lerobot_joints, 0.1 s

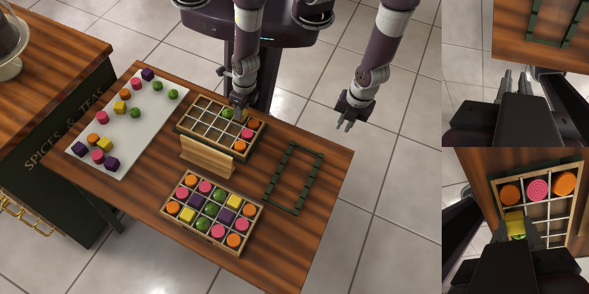R joints -45 42 27 109 0 2 -30, 281 30 71, 0 0 -100, 96 -26 0, 36. L joints 36 17 51 104 1 8 -51, 291 354 113, 1 0 -100, -26 -97 0, 16. Torso joints 777. Base. Camera 952 122 939, -51 -12 -85, -24 97 0
{"right_j1.pos": -44.7, "right_j2.pos": 41.7, "right_j3.pos": 27.0, "right_j4.pos": 109.2, "right_j5.pos": 0.1, "right_j6.pos": 2.2, "right_j7.pos": -30.2, "right_grip.pos": 38, "left_j1.pos": 35.6, "left_j2.pos": 17.2, "left_j3.pos": 50.6, "left_j4.pos": 103.7, "left_j5.pos": 1.0, "left_j6.pos": 8.0, "left_j7.pos": -51.5, "left_grip.pos": 17, "t1.pos": 776.5, "forward.pos": 0.0, "left.pos": 0.0, "turn_left.pos": 0.0}

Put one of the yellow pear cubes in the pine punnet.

{"right_j1.pos": -44.8, "right_j2.pos": 42.5, "right_j3.pos": 27.2, "right_j4.pos": 108.6, "right_j5.pos": 0.3, "right_j6.pos": 1.7, "right_j7.pos": -30.3, "right_grip.pos": 35, "left_j1.pos": 35.6, "left_j2.pos": 17.2, "left_j3.pos": 50.6, "left_j4.pos": 103.7, "left_j5.pos": 1.0, "left_j6.pos": 8.1, "left_j7.pos": -51.5, "left_grip.pos": 17, "t1.pos": 776.5, "forward.pos": -0.1, "left.pos": 0.0, "turn_left.pos": 0.0}
